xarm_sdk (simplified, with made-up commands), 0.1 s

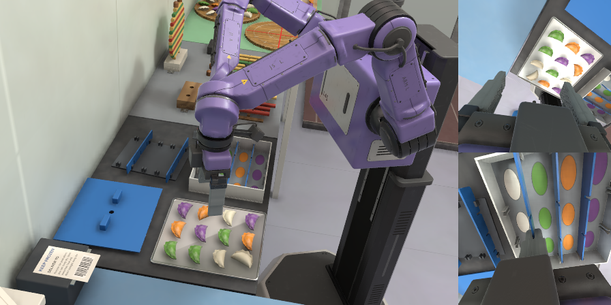R 419 -71 71, 2 4 -100, -93 36 0, 2. L 520 297 227, 0 0 -100, 0 -100 0, 94. Base. Camera 726 1117 926, -23 -79 -57, -97 22 9
right.set_servo_cartesian([418.6, -71.0, 71.0, -179.8, 2.5, -111.3])
right.set_gripper_position(19)
left.set_servo_cartesian([519.6, 297.4, 227.3, 180.0, 0.0, 0.0])
left.set_gripper_position(850)
base.move(0.0, 0.0, 0.0)

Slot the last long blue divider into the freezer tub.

right.set_servo_cartesian([418.0, -72.4, 65.9, -179.7, 1.1, -111.3])
right.set_gripper_position(1)
left.set_servo_cartesian([519.4, 297.3, 227.4, 180.0, 0.0, 0.0])
base.move(-0.1, 0.0, 0.0)
